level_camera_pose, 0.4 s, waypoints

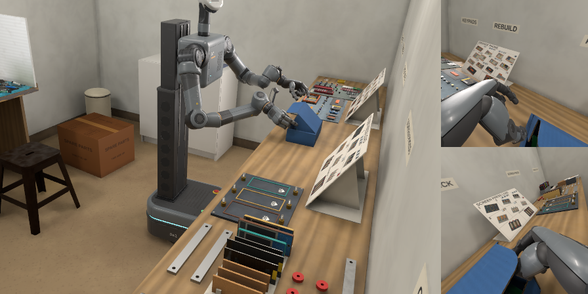R 405 659 1698, 88 47 -9, -9 -2 -100, 0, tips 17 36 124, 24 53 125, 6 45 63, -14 43 56. L 480 595 1944, 35 61 -71, -92 9 -38, 31, tips 17 -14 123, 26 -78 125, 6 -44 75, -13 -40 67. Base. Camera 1574, 3 43 90, 100 -7 0
R601665675588547491491498400000t500500500i500500500m500500500r500500500 L620649736535561429408509462031t500500500i500500500m500500500r500500500 B500500500

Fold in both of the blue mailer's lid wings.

R601665675588547492492498400000t502509497i499491497 L620640735516578440402504480031r500500499
